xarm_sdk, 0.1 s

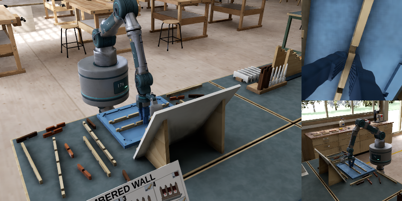R 515 -218 15, 3 -1 -100, 92 -39 4, 11. Base. Camera 1260 -1241 825, -50 72 -47, 82 57 0
arm.set_servo_cartesian([514.8, -217.5, 15.1, 177.9, -0.1, 67.1])
arm.set_gripper_position(101)
base.move(0.0, 0.0, 0.0)

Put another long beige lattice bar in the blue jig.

arm.set_servo_cartesian([514.7, -217.5, 15.0, 178.0, -0.1, 67.1])
arm.set_gripper_position(243)
